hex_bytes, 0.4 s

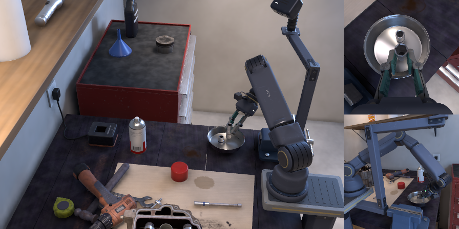R 253 1078 1325, -56 70 -44, -62 0 78, 20. Camera 2000, 1 61 80, 100 -1 0

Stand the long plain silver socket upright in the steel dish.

7C07FD83D8048088039C9
